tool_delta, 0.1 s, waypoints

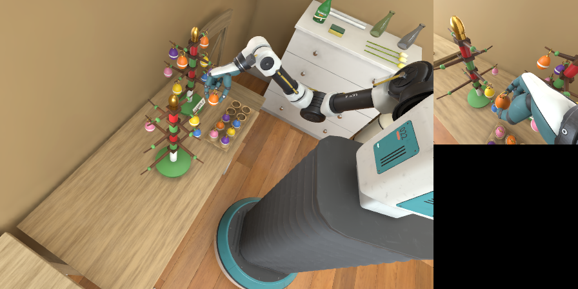R 92 623 591, -12 87 -48, -97 1 25, 20, tips 15 22 124, 15 70 125, 7 43 69, -10 41 61, -22 40 55. Base. Camera 904, 14 84 52, 99 -16 0

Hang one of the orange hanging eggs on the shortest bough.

R563538483516501472486t500505499i500495499m500500501r500499500l500500501 B500500499
